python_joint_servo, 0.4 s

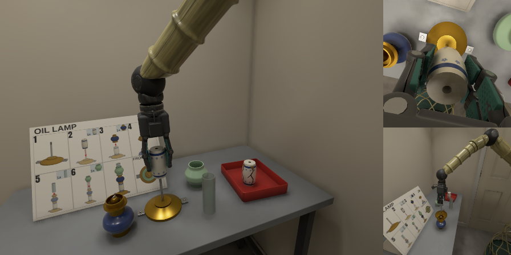R joints 127 1 27 83 -29 -51 -139, 840 -4 171, 1 0 -100, -9 -100 0, 46. Torso joints 560. Base. Camera 352 82 422, 88 -36 -30, -39 -92 -5
arm.servo_j([2.222, 0.019, 0.470, 1.448, -0.501, -0.892, -2.433])
arm.gripper.move(0.046)
torso.move(0.560)
base.move(0.000, 0.000, 0.000)

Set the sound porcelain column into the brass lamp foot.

arm.servo_j([2.210, 0.017, 0.466, 1.445, -0.504, -0.882, -2.432])
arm.gripper.move(0.041)
